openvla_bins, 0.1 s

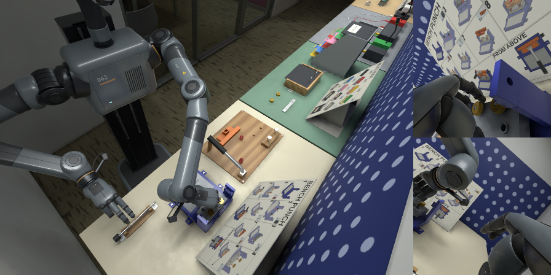R -293 250 715, 34 79 51, 66 19 -72, 96, tips 17 -13 122, 29 106 123, 6 107 125, -13 40 67. L 17 261 822, 16 38 91, -98 -1 18, 46, tips 17 -3 124, 27 -89 125, 6 -44 75, -13 -40 66. Base. Camera 874, 4 -59 -80

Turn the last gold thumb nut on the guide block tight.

128 128 128 128 128 128 255 128 128 128 128 128 128 128 128 128 128 128 128 128 128 128 128 128 128 124 128 128 128 128 128 128 128 128 128 128 128 128 128 128 128
